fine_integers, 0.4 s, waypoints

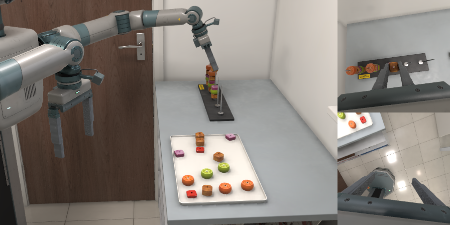R 486 -190 1075, 0 0 -100, 0 -100 0, 128. L 561 796 1008, 36 18 -92, 47 -88 1, 32. Base. Camera 1161 -1058 1644, -37 83 -41, 91 41 0
48598,-19025,107527,31402,-6,-18,12800,56055,79644,100841,-28978,-7300,-6077,3168,0,0,0

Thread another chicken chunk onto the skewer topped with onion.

48588,-19049,107527,31415,-7,-22,12800,56001,82009,100870,-28973,-7085,-6152,2969,2,0,2
